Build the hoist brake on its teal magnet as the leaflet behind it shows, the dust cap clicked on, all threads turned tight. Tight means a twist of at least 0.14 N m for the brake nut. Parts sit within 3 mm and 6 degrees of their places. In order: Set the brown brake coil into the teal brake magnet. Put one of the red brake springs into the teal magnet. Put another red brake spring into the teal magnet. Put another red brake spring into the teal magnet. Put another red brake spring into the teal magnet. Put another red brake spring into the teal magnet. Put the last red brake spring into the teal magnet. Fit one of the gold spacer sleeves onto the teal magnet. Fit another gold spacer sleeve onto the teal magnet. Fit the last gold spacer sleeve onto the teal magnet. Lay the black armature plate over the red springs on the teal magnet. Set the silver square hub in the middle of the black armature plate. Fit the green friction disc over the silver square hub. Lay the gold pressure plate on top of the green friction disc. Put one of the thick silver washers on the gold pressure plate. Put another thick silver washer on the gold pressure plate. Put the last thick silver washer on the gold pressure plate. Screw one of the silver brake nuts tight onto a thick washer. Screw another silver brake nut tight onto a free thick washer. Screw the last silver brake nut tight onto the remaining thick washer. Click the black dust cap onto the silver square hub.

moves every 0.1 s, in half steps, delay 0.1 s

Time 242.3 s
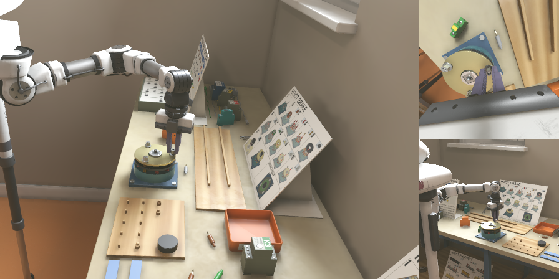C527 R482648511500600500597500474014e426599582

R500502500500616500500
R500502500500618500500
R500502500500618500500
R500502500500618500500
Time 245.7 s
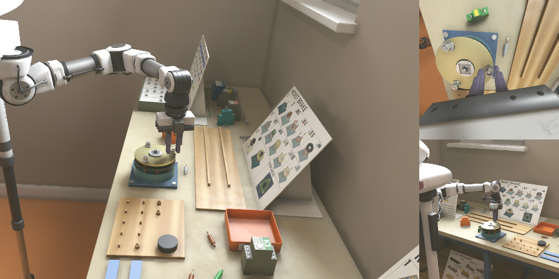C527 R482649511500600500584500554021e426596582

R500500500500382500500
R500500500500382500500e499486497
R500500500500382500500
R500500500500382500500
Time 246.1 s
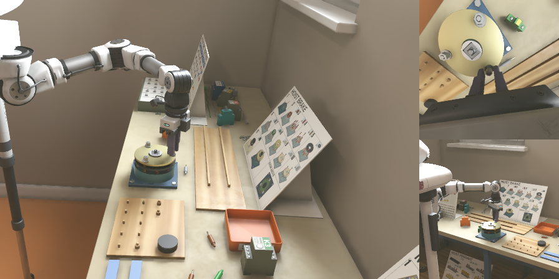C527 R482649511500600500528500596021e425593582

R500500500500384500500
R500500500500384500500
R500500500500382500500
R500500500500382500500e498482495
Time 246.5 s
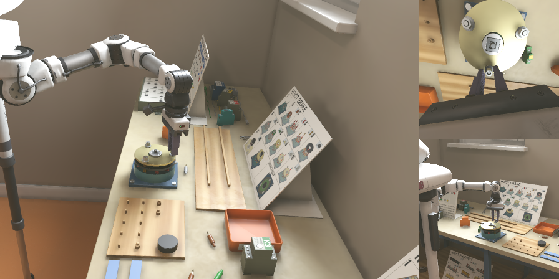C527 R482649511500600500448500585021e424589581

R500498500500382500500
R500500500500382500500
R500500500500386500489
R498500499500402500500
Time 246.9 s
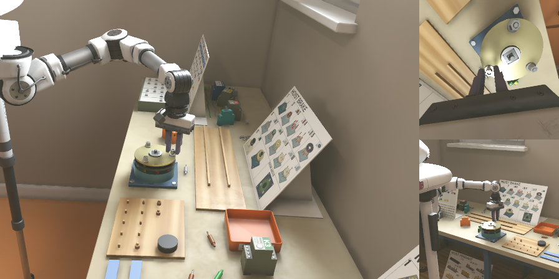C527 R482649512500600500402500518021e423585581

R500500500500428500500
R500500500500484500500
R500500500500540500500
R500500500500584500497
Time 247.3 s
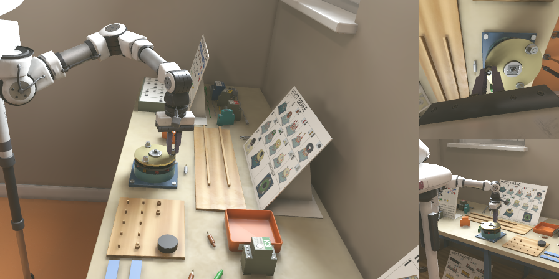C527 R482649512500600500404500471012e423581580

R500500500500606500497
R500500500500614500497e508532506
R500500500500616500497
R500500500500618500497
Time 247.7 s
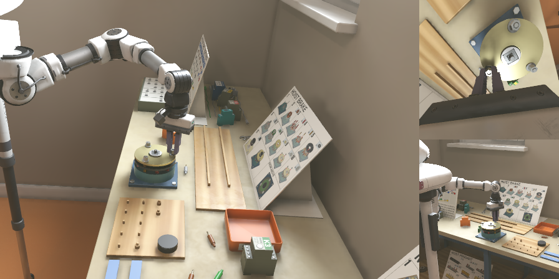C527 R482649512500600500407500537012e424586581

R500500500500618500497
R498500499500618500497
R498500499500618500500
R498500499500618500500
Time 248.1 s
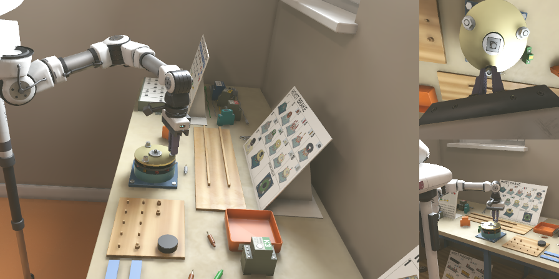C527 R482649511500600500475500597012e425592582

R500500500500618500500
R500500500500618500500
R500500500500618500500
R500500500500618500500
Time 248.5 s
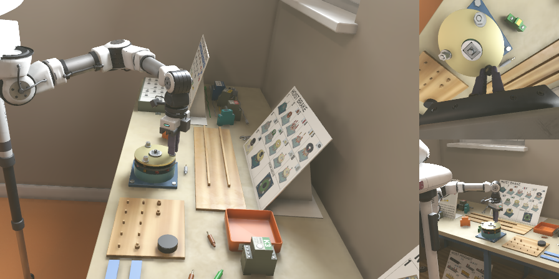C527 R482649511500600500555500583012e426595582

R500500500500616500500e504522502
R500500500500616500500
R500500500500618500500
R500500500500618500500
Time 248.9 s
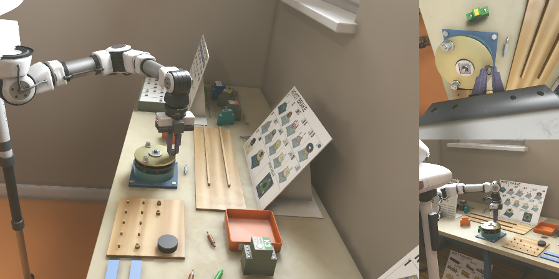C527 R482649511500600500597500526012e426598582

R500500500500618500500
R500500500500618500500
R500500500500618500500
R500500500500618500500
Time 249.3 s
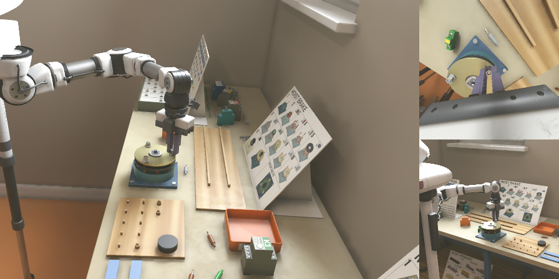C527 R482649511500600500578500437012e426601582

R500500500500616500500
R500500500500616500500
R500500500500618500500
R500500500500618500500e503518499
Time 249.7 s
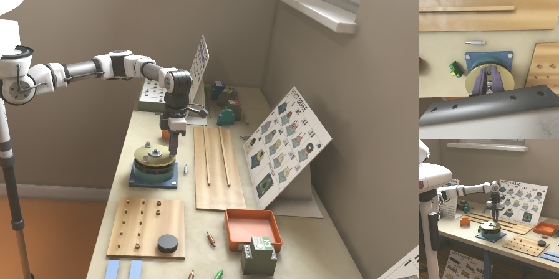C527 R482649511500600499506499400012e427603582

R500500500500614500500
R500500500500600500500
R500500500500578500509
R500500500500544500500
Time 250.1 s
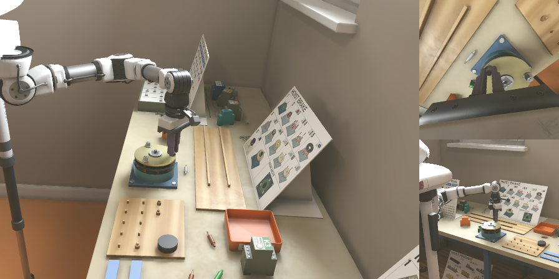C527 R482649512500600500442500419012e427606582

hold
hold
hold
hold
hold
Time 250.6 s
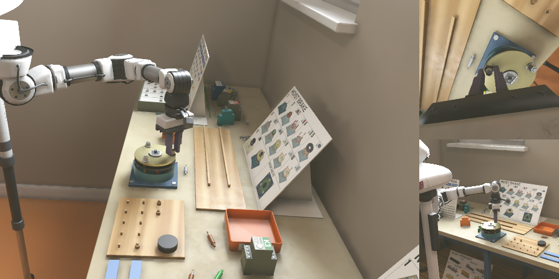C527 R482649511500600500427500432021e427606582

R500500500500472500500
R500500500500442500500
R500500500500412500500
R500500500500394500500
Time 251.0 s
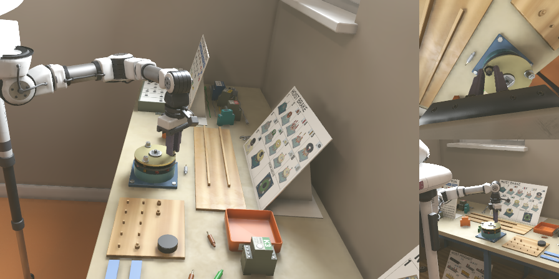C527 R482649511500600500456500410021e427605582

R500500500500386500500
R500500500500384500500
R500500500500382500500
R500500500500382500500e501494498
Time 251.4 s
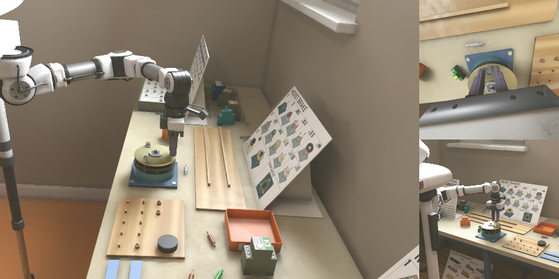C527 R482649511500600500535500406021e427602582

R500500500500382500500
R500500500500382500500
R500500500500382500500
R500500500500384500500
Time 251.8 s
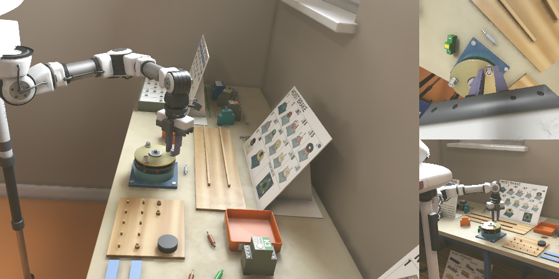C527 R482649511500600500589500454021e427601582

R500500500500384500500
R500500500500382500500
R500500500500382500500e498488499
R500498500501382498500
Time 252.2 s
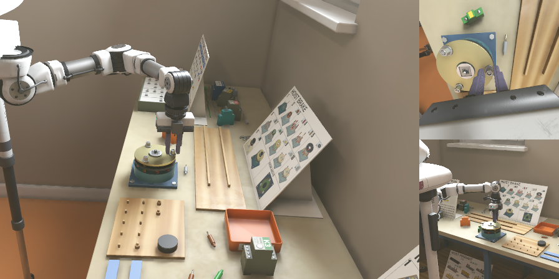C527 R482649511500600500594500535021e426598582

R500500500500382500500
R500500500500382500500
R500500500500384500500e498488499
R500498500501384498500
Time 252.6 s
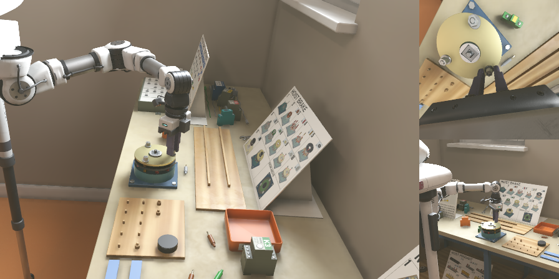C527 R482649511500600500528500596021e425594582

R500500500500382500500
R500500500500382500500
R500500500500382500500
R500500500500382500500
